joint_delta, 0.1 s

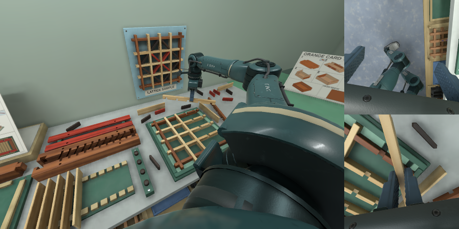R joints 103 80 -107 66 -86 87 -42, 407 -625 114, 0 0 -100, 46 -89 0, 11. L joints 101 93 -95 128 -87 95 81, 309 387 146, 0 0 -100, 72 -69 0, 110. Torso joints 402. Base. Head -50 38. Camera 85 -66 493, 51 -60 -62, -77 -64 0

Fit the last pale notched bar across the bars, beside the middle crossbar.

R501500500502499501502489 L500502500500499499499500 B506506460
